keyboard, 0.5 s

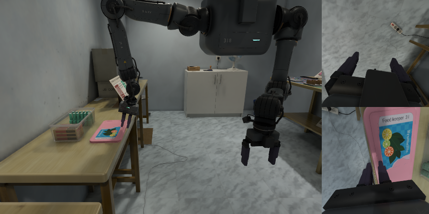R -197 374 907, -26 97 -1, -97 -26 -3, 20. L 357 394 590, 0 100 0, -100 0 -5, 94. Base. Camera 408, 0 29 96, 100 1 0

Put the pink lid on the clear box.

R> a4 f15
